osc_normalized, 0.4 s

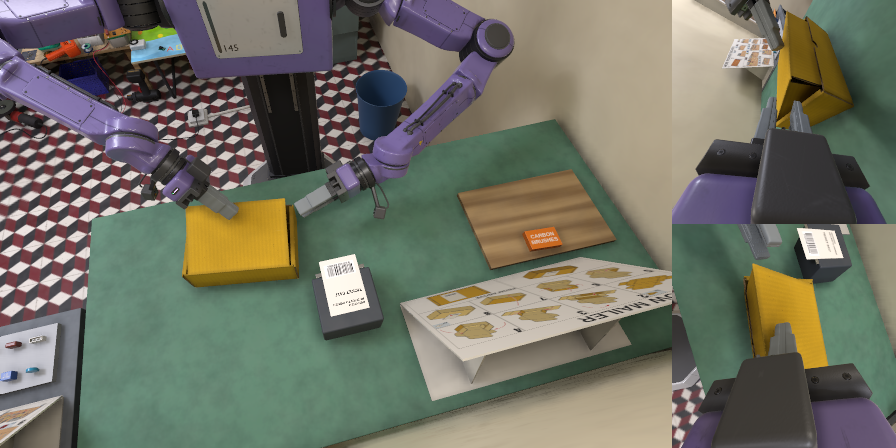R 493 -64 134, 32 64 -69, 90 1 43, 0. L 489 84 118, 38 -90 -23, -36 9 -93, 22. Camera 873 140 779, -46 1 -89, 6 100 -2

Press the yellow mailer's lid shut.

[-0.049, 0.003, -0.181, 0.000, 0.000, 0.000, 1.00, 0.009, 0.046, 0.089, 0.427, 0.006, 0.074, 0.53]
